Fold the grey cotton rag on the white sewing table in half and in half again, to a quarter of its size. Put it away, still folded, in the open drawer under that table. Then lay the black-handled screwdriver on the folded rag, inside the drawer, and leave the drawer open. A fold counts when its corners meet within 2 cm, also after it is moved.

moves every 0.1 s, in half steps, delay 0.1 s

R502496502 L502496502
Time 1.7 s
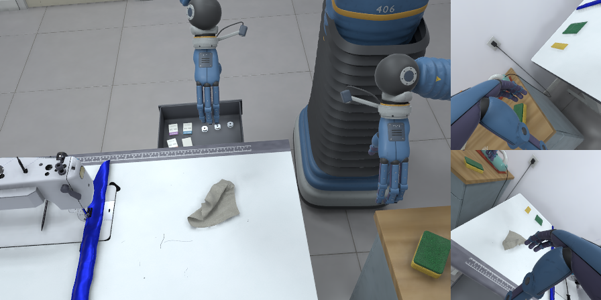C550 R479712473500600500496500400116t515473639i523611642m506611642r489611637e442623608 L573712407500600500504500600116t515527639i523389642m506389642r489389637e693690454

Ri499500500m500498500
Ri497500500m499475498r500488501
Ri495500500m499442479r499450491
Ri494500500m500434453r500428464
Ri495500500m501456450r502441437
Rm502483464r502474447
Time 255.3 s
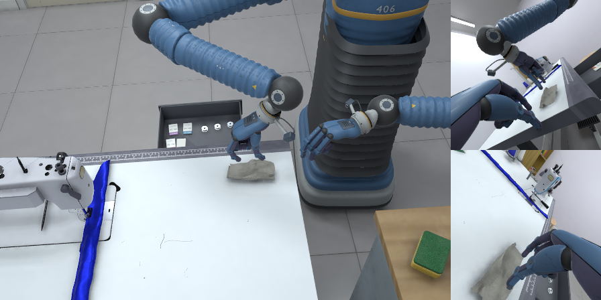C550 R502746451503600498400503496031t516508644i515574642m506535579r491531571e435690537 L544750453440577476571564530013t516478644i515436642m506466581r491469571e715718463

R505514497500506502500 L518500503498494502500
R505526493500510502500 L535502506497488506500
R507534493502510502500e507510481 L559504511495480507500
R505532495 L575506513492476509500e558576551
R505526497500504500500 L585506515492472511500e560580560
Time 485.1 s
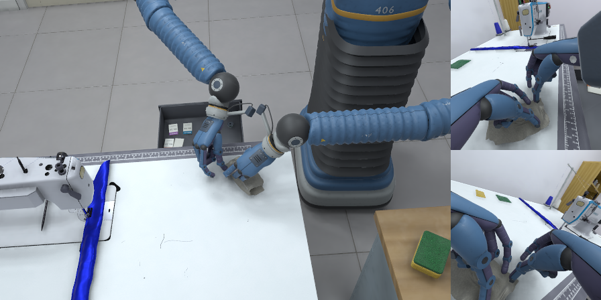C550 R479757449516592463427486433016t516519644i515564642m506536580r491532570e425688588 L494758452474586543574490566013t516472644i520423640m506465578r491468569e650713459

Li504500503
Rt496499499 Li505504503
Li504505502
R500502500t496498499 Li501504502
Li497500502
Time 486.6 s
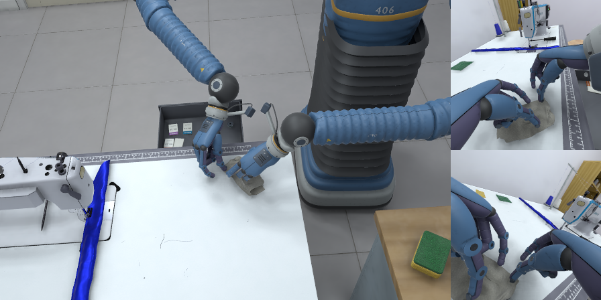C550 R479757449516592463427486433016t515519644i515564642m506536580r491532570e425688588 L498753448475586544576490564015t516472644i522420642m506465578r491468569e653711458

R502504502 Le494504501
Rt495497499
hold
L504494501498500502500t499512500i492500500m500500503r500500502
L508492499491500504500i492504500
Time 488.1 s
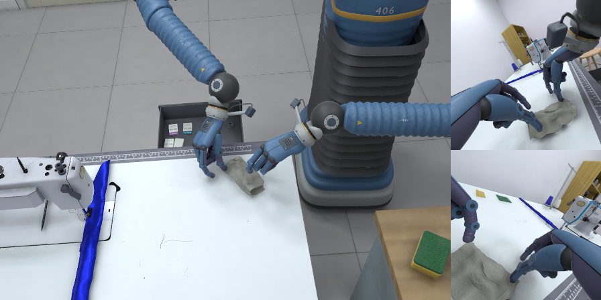C550 R479757449516592463427486433016t515519644i515564642m506536580r491532570e425689588 L508746440454589500575539553016t517480645i515432642m506466579r491468569e674715456

L511506474468496521500
R502504502 L511506475468496519500
L508504479472496517500
L505502485479496513500e499566528
L504502491486498508500e496540520
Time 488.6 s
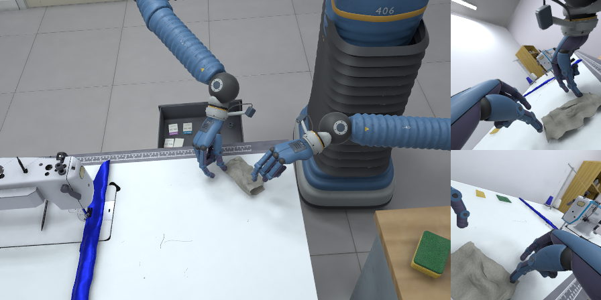C550 R479757449516592463427486433016t515519644i515564642m506536580r491532570e425689588 L509747432440576475564565541017t517481644i515433642m506466580r491468570e679737463

L503498494493498505500e496520511
hold
Lm500500501
R502506502 L502498502
R502500502t496493499i500503500 L506496503
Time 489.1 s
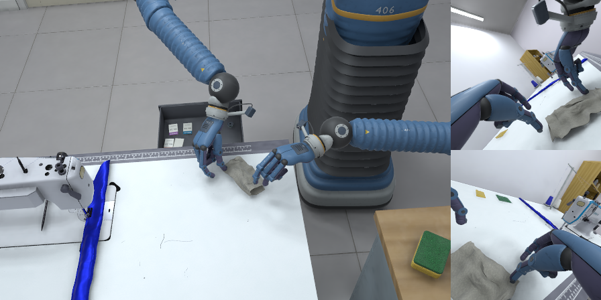C550 R479757449516592463427486433016t515519644i515564642m506535580r491532570e425688588 L510747430437572469561570538017t517481644i515433642m506466580r491468570e679742466

R502486502t496489499i500506500 L516490503502502498500
R504472501500498502500t496485498i500509500 L530482505503504496500
R508464499500494502500t498489499 L547474508503506494500
R513466498501486504500t501497500m501500500 L559470511505506493500
R513476496504474509500t502502500 L565468510506508491500
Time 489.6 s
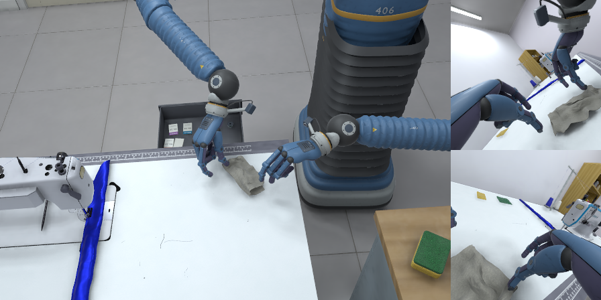C550 R479753448516592464428486432032t513506643i515573642m506534580r491532570e425688589 L515745431439574472564567537017t517481644i515433642m506466580r491468570e685737463

R515486497508462512500 L565470510506508491500e561416476
R519490495508454512500 L566472508506508491500
R521490494508450514500 L568474508506508491500
R523490494508448514500 L572474509503506492500
R525492494508448514500t499500500 L577480510503504496500
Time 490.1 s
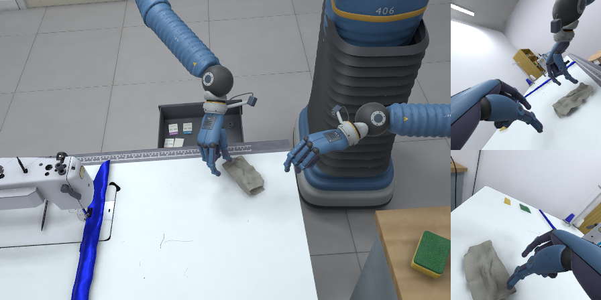C550 R483750447517595476458485411031t516509644i515574642m506535580r491532570e425688589 L533738433443579479571560536017t517481644i515433642m506466580r491468570e703717459

R525492494508450514500 L581486511e573468513
R526492492508450514500 L586490509
R524490492510450514500 L586492509
R525492494510448514500 L586494507
R527492495508448514500 L586492507
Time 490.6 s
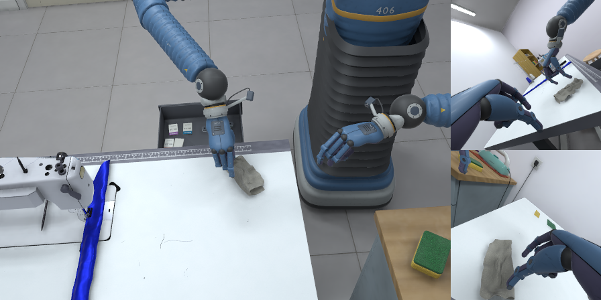C550 R489748446512599491505490401031t516508644i515574642m506535580r491532570e425687583 L555735436444580481573559535017t517481644i515433642m506466580r491468570e724710463

R525492494508450514500 L584492507e574470530
R525492494508452512500 L576492508
R521492496508458512500 L564492507
R516496499506470509500 L546496506
R510496500503482505500e503492474 L528496503
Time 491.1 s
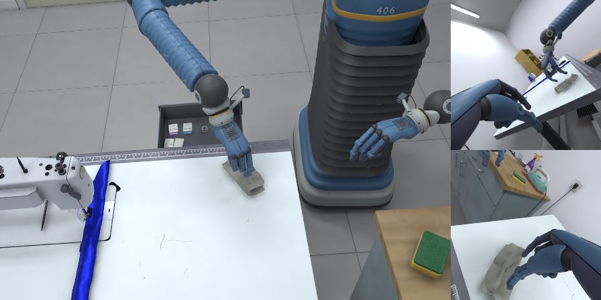C550 R495747445502600502548501412031t516508644i515574642m506535580r491532570e425686572 L575734437444580481573559535017t517481644i515433642m506466580r491468570e744704472

L512496502
hold
hold
hold
R506510503500506500500
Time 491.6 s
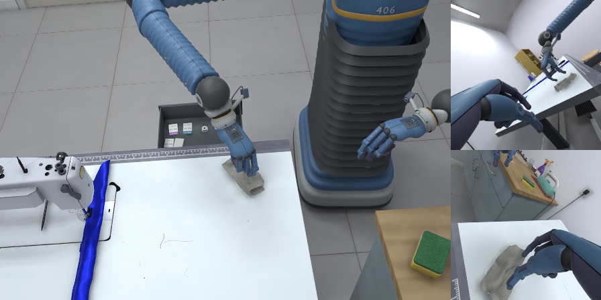C550 R496747445500600504555503416031t516508644i515574642m506535580r491532570e426685570 L578734438444581481573559535017t517481644i515433642m506466580r491468570e747703473

R509524504500510500500 L502496502
R507530505500508500500
R505526505
R504524503500502502500
R502520502
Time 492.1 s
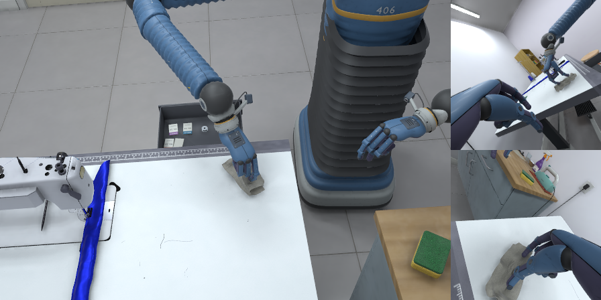C550 R497754445501600504550503414031t516508644i515574642m506535580r491532570e426686569 L578734438444581481573559535017t517481644i515433642m506466580r491468570e747702473

R502512502
hold
hold
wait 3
R502498500
R502502502
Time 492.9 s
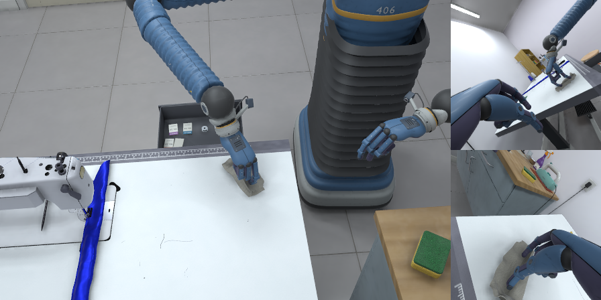C550 R497757445500600504550503413031t516508644i515574642m506535580r491532570e426686569 L578734438444581481573559535017t517481644i515433642m506466580r491468570e747703473

R502504502
R502504502
hold
R502504502t499501500
hold
Ri500501501
Rt499502500i500500501
Rt499505501i500496501
hold
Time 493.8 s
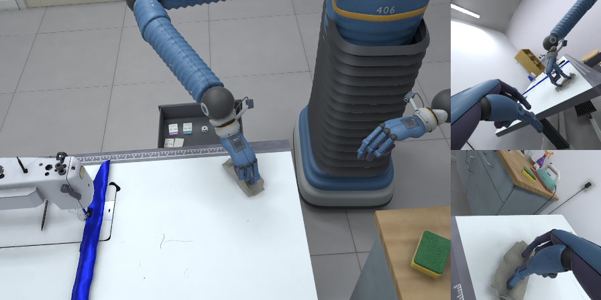C550 R498758445500600503550503413030t516508644i515573642m506535580r491532570e426686569 L578734438444581481573559535017t517481644i515433642m506466580r491468570e747703473

Rt499505500i500495500
Ri500495500
Rt499505500i500495500
R502502502t499505500i500496500
Rt499505500i500496500
